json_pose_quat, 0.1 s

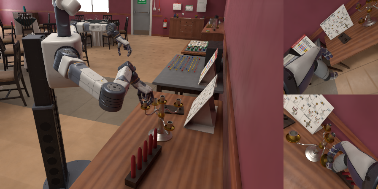R 472 -207 233, 1 1 -100, 93 -38 0, 22, tips 14 28 124, 23 66 125, 6 65 125, -10 41 57, -22 42 51. L 429 400 373, 0 0 -100, -91 42 0, 55, tips 15 -12 125, 24 -82 125, 6 -82 126, -10 -40 66, -21 -39 59. Base. Camera 223 -1291 769, 19 90 -40, 98 -20 2
{"right": {"position": [0.472, -0.207, 0.233], "rotation": [0.002, -0.829, -0.559, -0.007], "gripper": 0.022, "thumb": [0.014, 0.028, 0.124], "index": [0.023, 0.066, 0.125], "middle": [0.006, 0.065, 0.125], "ring": [-0.010, 0.041, 0.057], "little": [-0.022, 0.042, 0.051]}, "left": {"position": [0.429, 0.400, 0.373], "rotation": [0.000, -0.536, 0.844, 0.001], "gripper": 0.055, "thumb": [0.015, -0.012, 0.125], "index": [0.024, -0.082, 0.125], "middle": [0.006, -0.082, 0.126], "ring": [-0.010, -0.040, 0.066], "little": [-0.021, -0.039, 0.059]}, "base": [0.000, 0.000, 0.000]}

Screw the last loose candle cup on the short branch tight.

{"right": {"position": [0.473, -0.208, 0.233], "rotation": [-0.002, -0.866, -0.499, -0.002], "gripper": 0.007, "thumb": [0.017, 0.042, 0.120], "index": [0.023, 0.061, 0.123], "middle": [0.006, 0.059, 0.122], "ring": [-0.010, 0.042, 0.056], "little": [-0.021, 0.042, 0.051]}, "left": {"little": [-0.022, -0.039, 0.059]}}
